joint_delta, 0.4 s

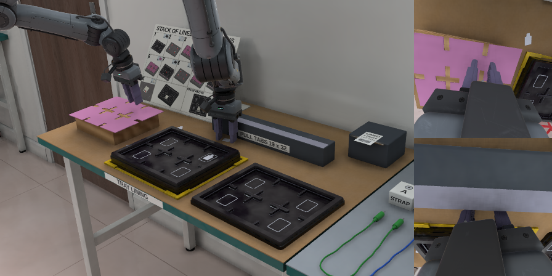R joints 10 1 -39 64 -21 -70 44, 371 -18 12, 0 1 -100, 24 -97 -1, 40. L joints -27 40 -13 113 -38 -56 70, 269 297 102, 21 0 -98, 0 -100 0, 24. Torso joints 653. Base. Camera -727 -1087 732, 62 66 -42, 70 -71 -7

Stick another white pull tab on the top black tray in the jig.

R496491500491499514499498 L496503504502498502502500
